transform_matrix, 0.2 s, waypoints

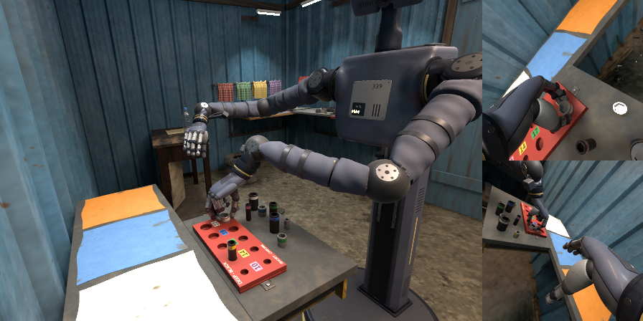R 527 -407 952, 20 28 -94, 53 77 34, 96, tips 15 -12 123, 21 106 124, 4 106 125, -13 107 122, -28 104 102. L 576 -118 837, 0 0 -100, -94 34 0, 25, tips 14 -26 124, 24 -65 125, 6 -66 125, -10 -43 56, -22 -41 51. Base. Camera 850 501 1207, -46 -84 -29, -87 50 -5
right matrix: -0.822 0.534 0.198 0.527 0.570 0.773 0.279 -0.407 -0.004 0.342 -0.940 0.952; gripper: 0.096; thumb: 0.015 -0.012 0.123; index: 0.021 0.106 0.124; middle: 0.004 0.106 0.125; ring: -0.013 0.107 0.122; little: -0.028 0.104 0.102
left matrix: -0.342 -0.940 -0.001 0.576 -0.940 0.342 0.002 -0.118 -0.001 0.002 -1.000 0.837; gripper: 0.025; thumb: 0.014 -0.026 0.124; index: 0.024 -0.065 0.125; middle: 0.006 -0.066 0.125; ring: -0.010 -0.043 0.056; little: -0.022 -0.041 0.051
base: 0.000 0.000 0.000

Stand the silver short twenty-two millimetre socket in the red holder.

left matrix: -0.350 -0.937 0.000 0.576 -0.937 0.350 0.000 -0.118 0.000 0.000 -1.000 0.838; gripper: 0.028; thumb: 0.014 -0.024 0.124; index: 0.024 -0.068 0.125; middle: 0.006 -0.068 0.125
base: 0.000 0.000 0.001
